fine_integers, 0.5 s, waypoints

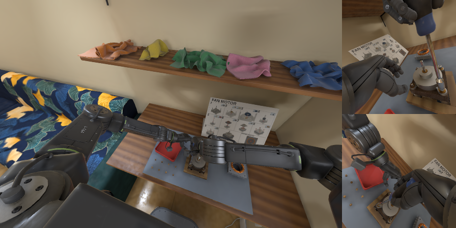R 404 12 250, -9 8 -99, 96 28 -6, 19, tips 12 22 104, 20 52 105, 5 56 105, -8 36 47, -18 35 43. L 479 37 137, -3 -45 -89, -64 70 -33, 26, tips 12 -20 104, 20 -59 106, 5 -58 105, -8 -34 55, -18 -33 50. Base. Camera 131 28 753, 66 23 -71, 33 -94 0
40370,1215,24951,-18137,-24184,-230,1939,1216,2222,10448,1990,5215,10524,491,5628,10503,-848,3601,4651,-1823,3506,4277,47927,3675,13742,9652,-27168,6367,2577,1221,-2020,10421,1992,-5871,10563,529,-5842,10513,-847,-3377,5543,-1814,-3308,5025,0,0,0

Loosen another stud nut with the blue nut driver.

40206,1101,24369,-15384,-26123,52,461,1203,3146,10241,1967,5070,10482,530,4976,10265,-890,3539,4695,-1789,3506,4284,47918,3644,13738,9652,-27174,6361,2591,1232,-2009,10423,2004,-5891,10482,527,-5860,10489,-849,-3381,5553,-1767,-3280,4948,-3,6,4
